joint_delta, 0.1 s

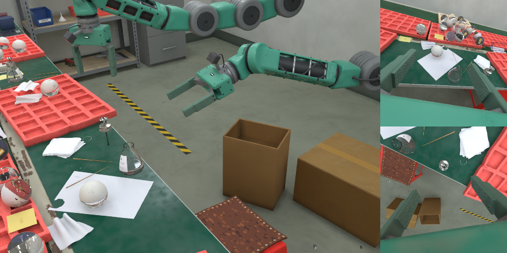R joints 31 80 -2 38 68 -157 -162, 583 -585 270, 0 0 -100, 31 -95 0, 104. L joints -43 6 71 31 151 46 5, 594 -264 243, 80 -50 -34, -53 -85 0, 104. Torso joints 175. Base. Camera 1327 295 690, -71 -51 -49, -57 82 -4

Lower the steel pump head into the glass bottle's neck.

R500501507493500500500500 L500502498505500505497500 T475 B500500500
